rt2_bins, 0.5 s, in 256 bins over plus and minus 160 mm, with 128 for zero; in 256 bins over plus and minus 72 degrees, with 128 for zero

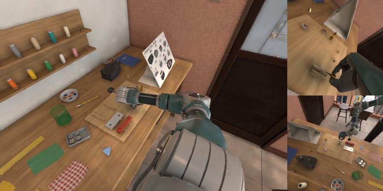R 421 -529 57, -1 0 -100, 0 -100 0, 0, tips 15 38 124, 16 59 125, 6 45 64, -10 42 57, -21 41 51. Base. Head -60 45. Camera 94 -76 710, 36 -61 -71, -86 -51 0

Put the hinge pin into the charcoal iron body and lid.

0 128 128 204 128 128 128 255 128 128 128 128 128 128 128 128 128 128 129 127 127 129 128 128 128 128 128 128
